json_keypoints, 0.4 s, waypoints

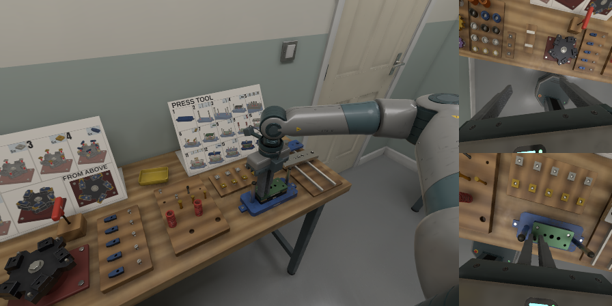R 533 -329 890, 0 0 -100, 19 -98 0, 14. L 391 401 1125, 0 0 -100, 41 -91 0, 128. Base. Camera 134 -34 1419, 73 -31 -61, -39 -92 0
{"right": {"points": [532.7, -329.5, 1010.1, 530.0, -312.4, 890.2, 536.5, -345.6, 890.1]}, "left": {"points": [391.4, 401.0, 1245.4, 421.2, 333.6, 1125.2, 360.6, 468.6, 1125.5]}, "base": [0.0, 0.0, 0.000]}

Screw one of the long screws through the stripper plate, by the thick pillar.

{"right": {"points": [531.1, -327.1, 1006.9, 521.0, -313.1, 886.9, 542.5, -340.5, 886.9]}, "left": {"points": [391.6, 402.2, 1245.4, 421.2, 334.2, 1125.5, 360.7, 469.3, 1125.3]}}
